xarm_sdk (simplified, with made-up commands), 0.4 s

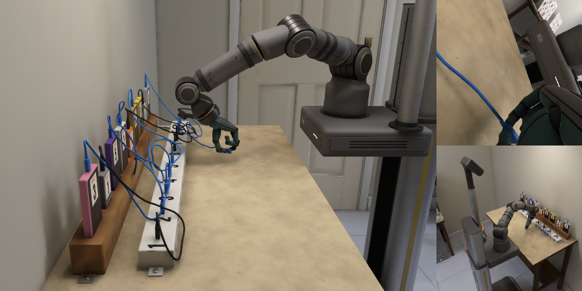R 430 154 848, -13 20 -97, -88 -47 2, 0, tips 14 29 90, 16 45 91, 6 38 54. Base. Camera 496 1228 1243, -3 -94 -33, -100 3 1
arm.set_servo_cartesian([430.1, 153.6, 847.6, 178.5, 13.8, -62.6])
arm.set_gripper_position(0)
arm.move_thumb(14.4, 28.7, 89.5)
arm.move_index(15.8, 44.6, 91.1)
arm.move_middle(5.6, 37.5, 53.5)
base.move(0.0, 0.0, 0.0)

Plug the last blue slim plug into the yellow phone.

arm.set_servo_cartesian([379.7, 118.8, 848.2, 175.7, 14.1, -43.5])
arm.move_thumb(15.5, 35.7, 87.2)
arm.move_index(17.3, 37.6, 86.6)
arm.move_middle(5.6, 37.9, 53.0)
